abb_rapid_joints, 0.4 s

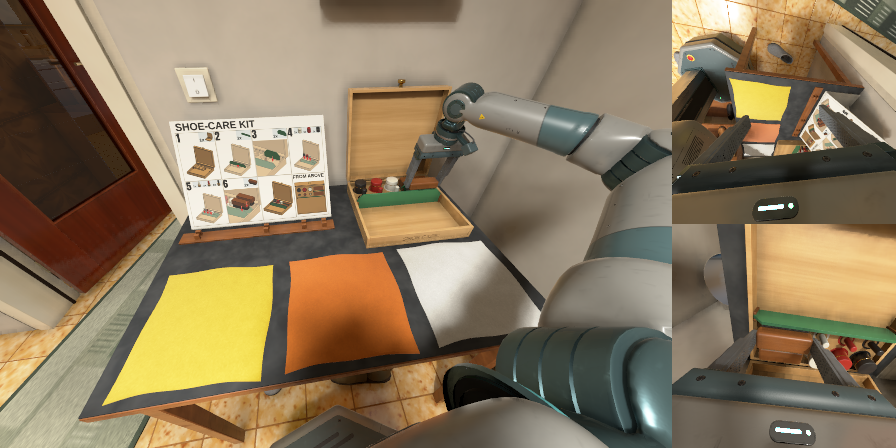R joints 116 76 -109 98 -92 83 -141, 585 -575 75, 25 -7 -97, 30 95 0, 97. L joints 116 60 -86 87 128 -99 -50, 566 336 282, 1 -50 -87, 100 1 0, 128. Torso joints 467. Head -26 41. Camera 130 -37 460, 67 -33 -66, -43 -90 0
T_ROB_R: MoveAbsJ [116.1,76.0,-109.0,98.2,-92.4,83.5,-141.2], vmax, fine, tool0;
T_ROB_R: g_MoveTo 97.1;
T_ROB_L: MoveAbsJ [115.9,59.5,-86.1,87.2,128.2,-98.6,-50.1], vmax, fine, tool0;
T_ROB_L: g_MoveTo 128.0;
Set_torso [466.9];
Set_head [-25.8,41.3];

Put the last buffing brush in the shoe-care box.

T_ROB_R: MoveAbsJ [113.8,76.4,-109.5,98.8,-93.5,80.9,-140.5], vmax, fine, tool0;
T_ROB_R: g_MoveTo 86.1;
